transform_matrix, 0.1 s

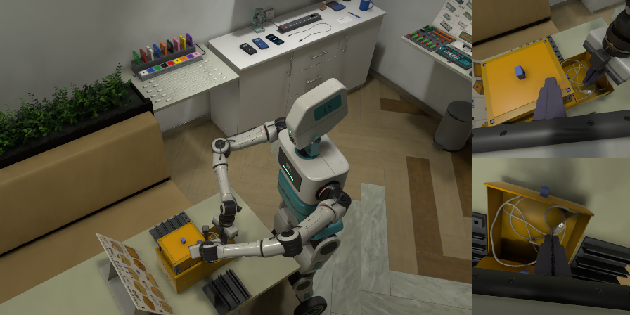R 471 19 82, 16 6 -98, -33 94 1, 3. L 590 65 242, -3 -67 -74, -100 5 0, 0. Base. Camera 886 1101 1906, -28 -63 -72, -92 39 2
right matrix: -0.929 -0.331 0.165 0.471 -0.325 0.944 0.063 0.019 -0.177 0.005 -0.984 0.082; gripper: 0.003
left matrix: -0.036 -0.999 -0.032 0.590 -0.737 0.048 -0.674 0.065 0.675 -0.001 -0.738 0.242; gripper: 0.000
base: 0.000 0.000 0.000

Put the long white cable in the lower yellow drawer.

right matrix: -0.815 -0.555 0.165 0.475 -0.553 0.831 0.064 0.017 -0.173 -0.039 -0.984 0.069; gripper: 0.000
left matrix: -0.034 -0.999 -0.033 0.590 -0.739 0.047 -0.672 0.065 0.672 0.001 -0.740 0.239
